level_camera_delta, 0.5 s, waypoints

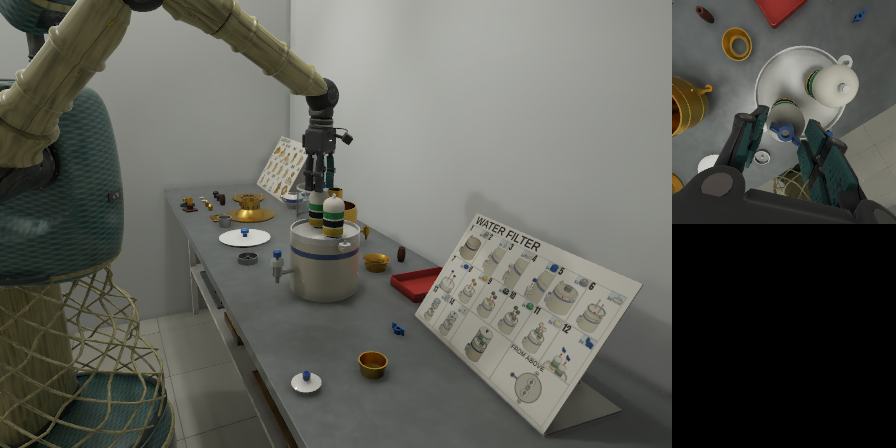R -35 261 1171, 0 100 0, -44 0 -90, 49. Base. Camera 557, 1 31 95, 100 -4 0

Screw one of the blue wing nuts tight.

R501499499500375500500 B500500500
